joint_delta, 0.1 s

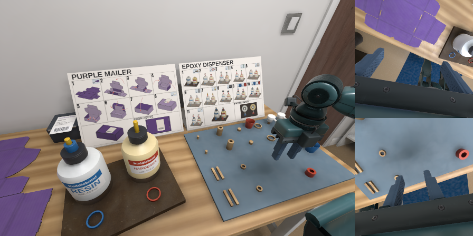R joints 118 98 -114 123 89 -95 38, 309 -429 119, 0 0 -100, -22 -98 0, 39. L joints -19 131 35 70 125 -111 15, 412 442 423, 0 0 -100, 16 -99 0, 110. Torso joints 344. Base. Head -19 36. Camera 112 -28 487, 76 -26 -59, -32 -95 0

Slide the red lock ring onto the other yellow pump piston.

R501558487449464503421500 E501500
